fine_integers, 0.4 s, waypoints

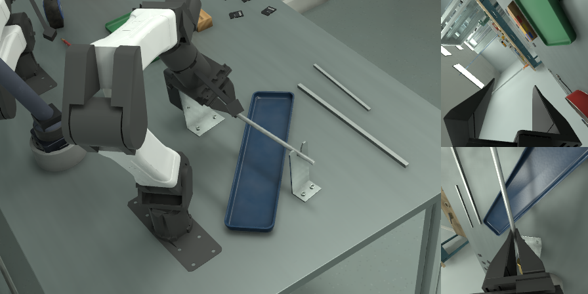R 259 -228 91, 40 4 -92, -91 -8 -40, 7. L 256 303 137, 99 -13 -10, 5 80 -60, 75. Camera -238 -1011 886, 37 63 -69, 79 -60 -12
25924,-22766,9087,-20660,18994,-3943,726,25574,30337,13723,-4346,16442,-5891,7500

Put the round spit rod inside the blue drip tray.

26165,-24729,9077,-20708,18962,-3714,0,25574,30330,13728,-4342,16443,-5893,7500
